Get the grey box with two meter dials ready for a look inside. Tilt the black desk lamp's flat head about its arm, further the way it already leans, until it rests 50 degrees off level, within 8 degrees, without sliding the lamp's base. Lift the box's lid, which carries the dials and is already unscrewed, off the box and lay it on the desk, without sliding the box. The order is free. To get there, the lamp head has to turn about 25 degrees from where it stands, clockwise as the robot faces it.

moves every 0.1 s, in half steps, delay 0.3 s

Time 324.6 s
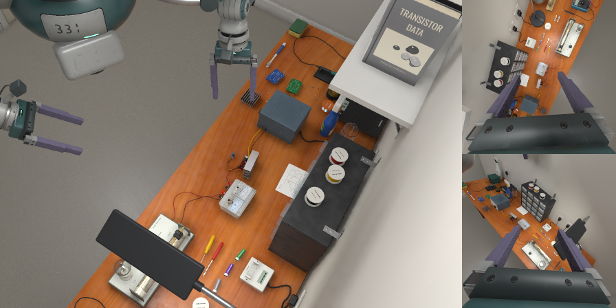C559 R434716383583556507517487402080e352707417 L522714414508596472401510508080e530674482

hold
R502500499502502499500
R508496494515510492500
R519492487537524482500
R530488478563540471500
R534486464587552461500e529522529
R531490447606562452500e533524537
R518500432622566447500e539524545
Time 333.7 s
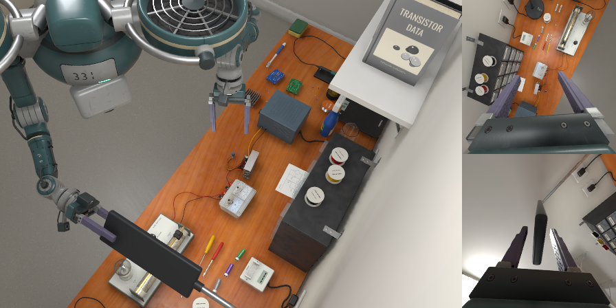C559 R454768342585500447541563566048e384753424 L522752414507596471401510509080e529712482

R448500533 L533570516475524513500
R446500534 L535572517473526513500
R444500533501500498500 L536572519473526513500
R449500531 L536570519474526511500
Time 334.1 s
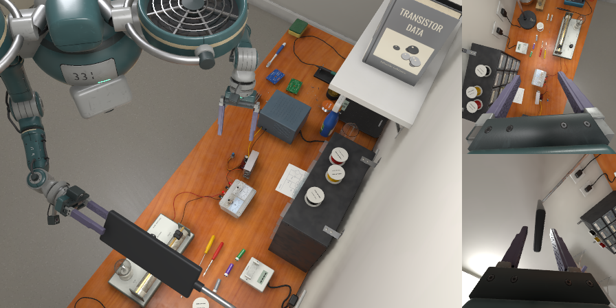C559 R445768347585500447541563566048e379754430 L528763416494591458403504522080e519722492

R457500527 L536570519474526511500
R466498521 L533566516476526512500
R475498515502500501500 L529560515478522510500
R484500510 L525548514483518507500
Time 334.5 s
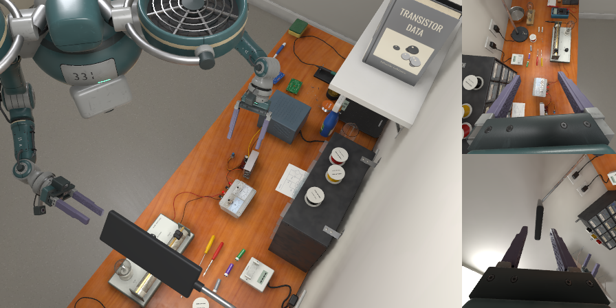C559 R435768354585500447541563566048e372754437 L535778419476580444408500538080e512728495

L519538512488514505500
R498500501 L512522508493508502500
hold
L501504502500500500500
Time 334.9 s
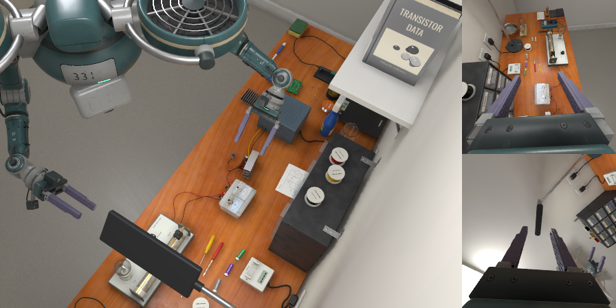C559 R430768357585501447541562567048e368753441 L540789422462568438414500552080e515732486

hold
L502500501
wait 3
R500502500 L500502500
R500508500e504510499 L500508500e501510498
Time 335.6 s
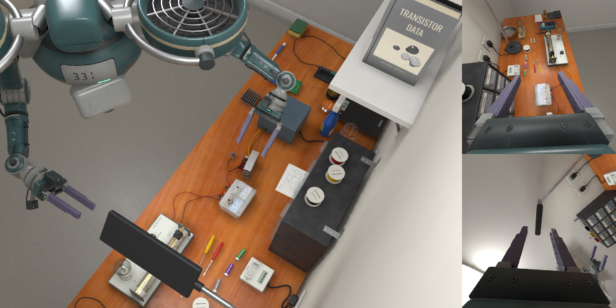C559 R430768357585501447541562567048e368753441 L541791423460567437416500554080e517733482

R500518500e504520499 L500518500e501520498
R500528500e502530499 L500528500e500530500
R500536500e501538498 L500538500e500538500
R500546500e501544498 L500548500e501544498
R500554500e503546497 L500556500e502548494
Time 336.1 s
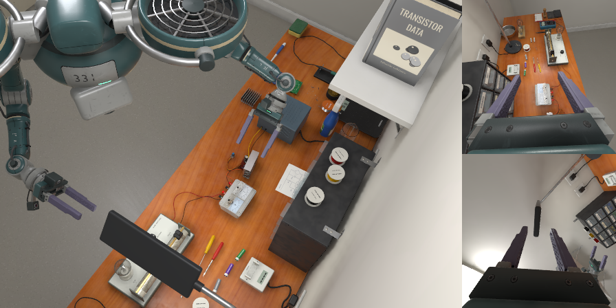C559 R430771357585501447541562567048e369755441 L541793423460567437416500554080e517734482

R500552500e503546497 L500552500e502546494
R500546500e502544499 L500546500e501544498
R500544500e501544498 L500542500e500544500
R500544500e501544498 L500544500e500544500
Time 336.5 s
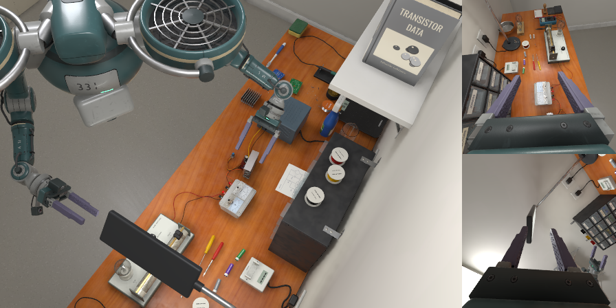C559 R430781357585501447541562567048e369763441 L541803423460567437416500553080e517743482

R500544500e499544498 L500544500e500544500
R500542500e501544498 L500544500e500542500
R500542500e501544498 L500542500e500544500
R500542500e500544500 L500540500e500542500
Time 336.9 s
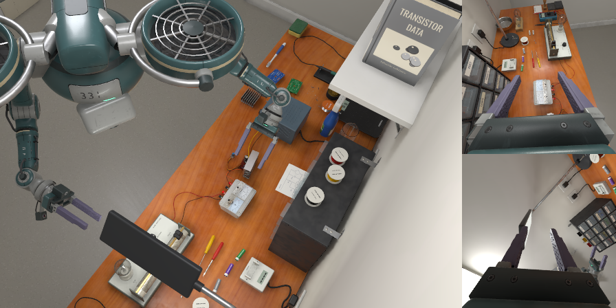C559 R430789357585501447541562567048e369772441 L541811423460567437416500554080e517752481

R500542500e498544499 L500540500e499542502
R500544500e499544498 L500544500e500544500
R500544500e501544498 L500544500e500544500
R500546500e501544498 L500546500e501544498
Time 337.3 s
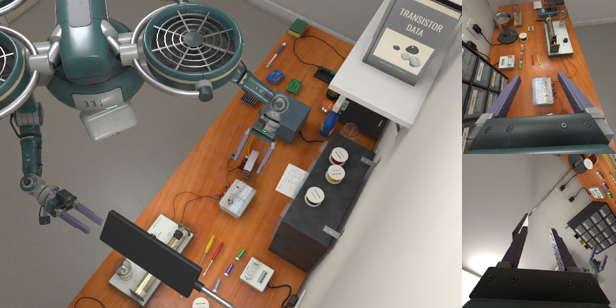C559 R430798357585501447541562567048e369781441 L541820423460567437416500554080e517760481

R500542500e501544498 L500544500e500542500
R500540500e500544500 L500540500e502542501
R500540500e500544500 L500540500e499542502
R500544500e500544500 L500542500e500544500
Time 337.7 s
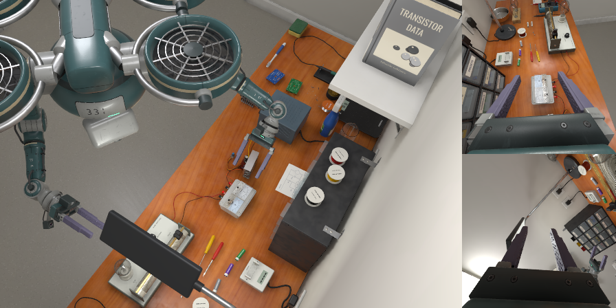C559 R430807357585501447541562567048e369789441 L541830423460567437416500554080e517769481

R500544500e501544498 L500544500e500544500
R500544500e501544498 L500544500e501544498
R500544500e501544498 L500544500e501544498
R500542500e498544499 L500542500e500542500
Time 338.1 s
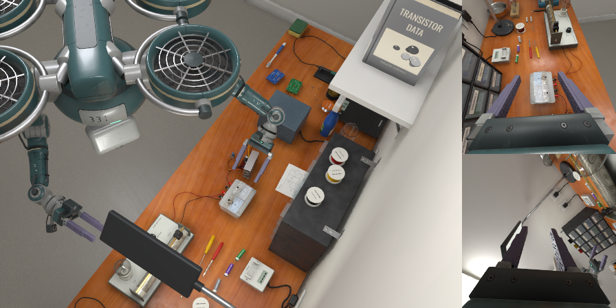C559 R430816357585501447541562567048e369798441 L541838423460567437416500554080e517778481

R500542500e498544499 L500542500e502542501
R500542500e498544499 L500544500e502544501
R500538500e498544499 L500538500e499542502
R500530500e496542501 L500530500e500538506
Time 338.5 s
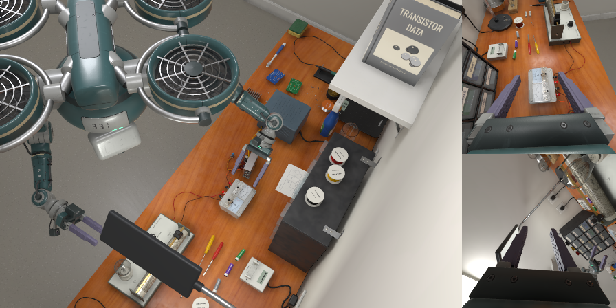C559 R430824357585501447541562567048e369807441 L541846423460567437416500554080e517786481

R499520502e498530501 L499520502e500526506
Re498514499 Le499512502
R500504500
hold
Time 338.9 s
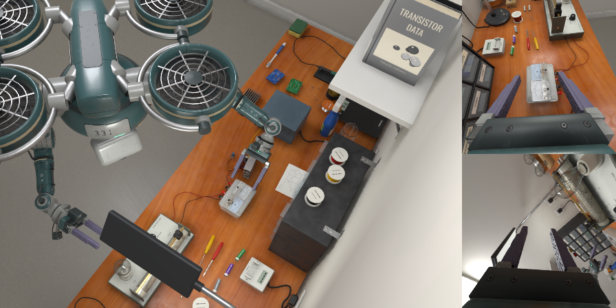C559 R430831357585501447541562567048e369815441 L541854423460567437416500554080e517795482

hold
hold
L497518491500500500490
L491536483
R500500500 L485554475
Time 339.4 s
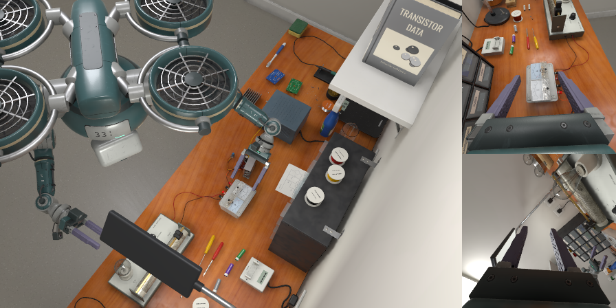C559 R430832357585501447541562567048e368817441 L541854423460567437416500554080e517796482

L483562472
L490560478
L493552488
L497544495
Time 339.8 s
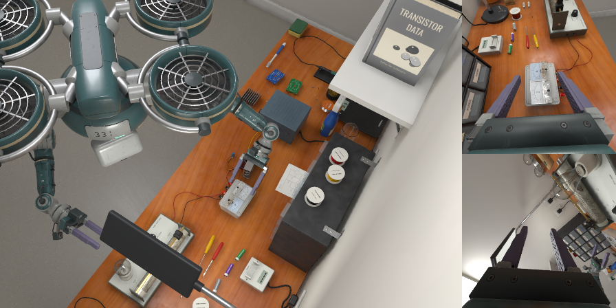C559 R430832357585501447541562567048e368817441 L540859421460567437416500554079e517799479

L499534498502500501500
L502518501
hold
hold
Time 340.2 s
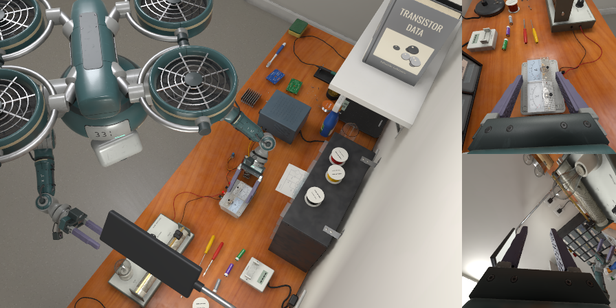C559 R430832357585501447541562567048e368817441 L538870417460566437416500554070e517802470

hold
hold
L498502499500500500497
hold
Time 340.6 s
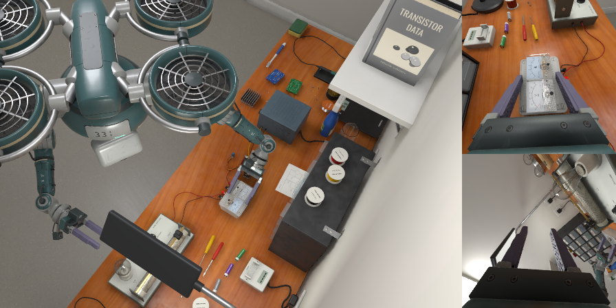C559 R430832357585501447541562567048e368817441 L538873417460567437416500554070e518802467

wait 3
L500502500500500500497
hold
L500502500500500500497
hold
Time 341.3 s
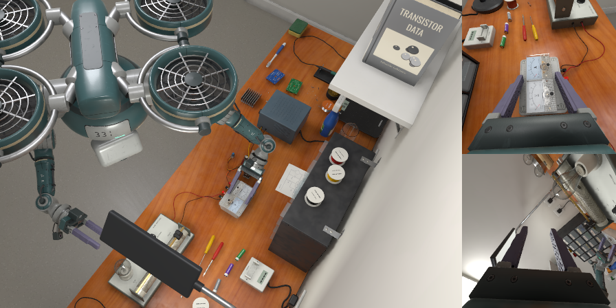C559 R430832357585501447541562567048e368817441 L538873416460567437416500554067e518802467

L498502499500500500497
hold
L500502500502500499497
hold
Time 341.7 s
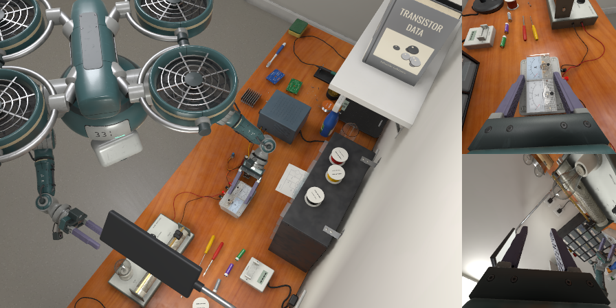C559 R430832357585501447541562567048e368817441 L538873416460566437416500554061e518802467

L500502500500500500497
hold
hold
L500494500
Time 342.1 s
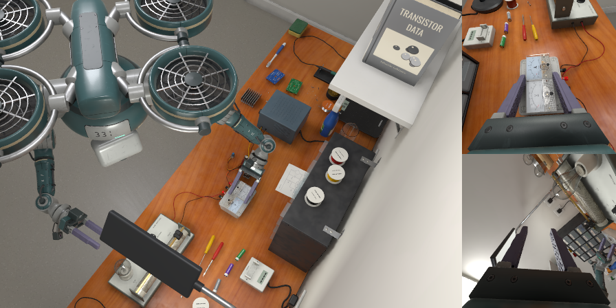C559 R430832357585501447541562567048e368817441 L538873417460567437416500554057e518802467

L500480500
L501460498
L501442498
L498436499
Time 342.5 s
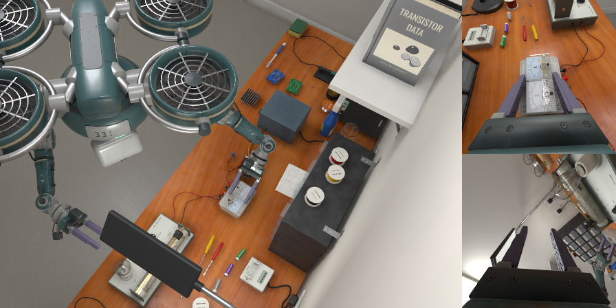C559 R430832357585501447541562567048e368817441 L538873417460566437416500554057e518802467

L498442499
L500460500
hold
hold
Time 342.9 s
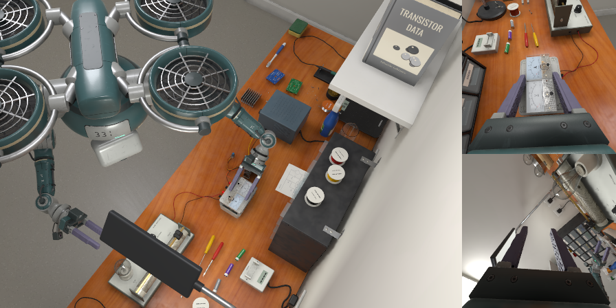C559 R430832357585501447541562567048e368817441 L538863417460567438416500554057e517800477

hold
L484500512e483508516
L469500528
L448502547499500498500
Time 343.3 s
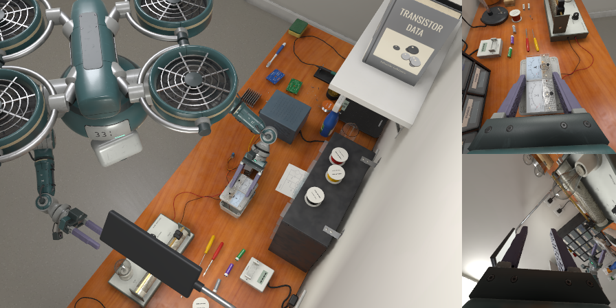C559 R430832357585501447541562567048e368817441 L538858417460567437416500554057e517798480

L436502560
L427502568497500497500
L422502571497500497500
L421504570
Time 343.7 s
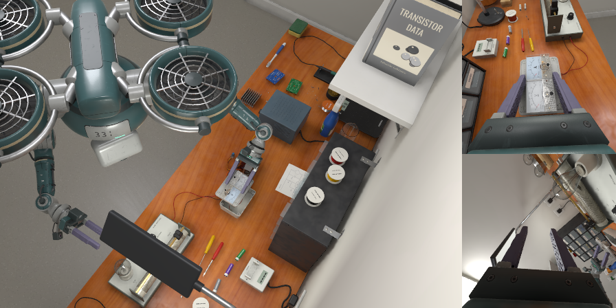C559 R430832357585501447541562567048e368817441 L532858422460567437416500554057e511799486

L421506570499502498500
L429516564499502498500
L440528555
L460542536
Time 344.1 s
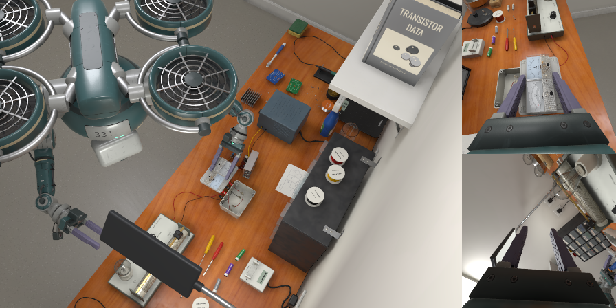C559 R430832357585501447541562567048e368817441 L517859436462567436415503553057e496797501

L480552519
L494552505
L499548502500500500500
L502538501
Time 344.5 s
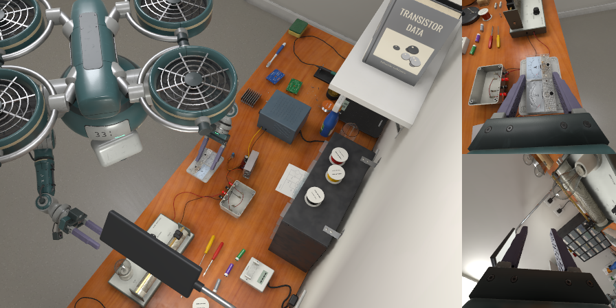C559 R430832357585501447541562567048e368817441 L505864447463567436416505554057e484795506

L502526501
L500512500
L500504500
hold
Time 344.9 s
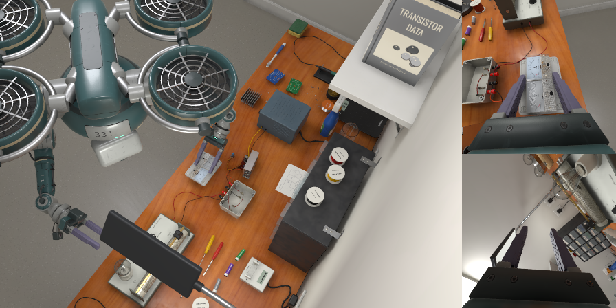C559 R430832357585501447541562567048e368817441 L504874447463567435416505554057e485799502

hold
L500500500500500500507
hold
hold
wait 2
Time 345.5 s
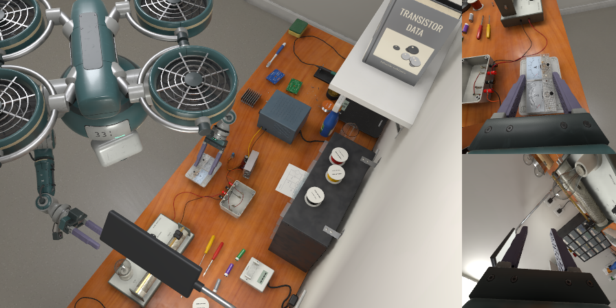C559 R430832357585501447541562567048e368817441 L504876447463567436416505554057e486800501

hold
hold
hold
hold
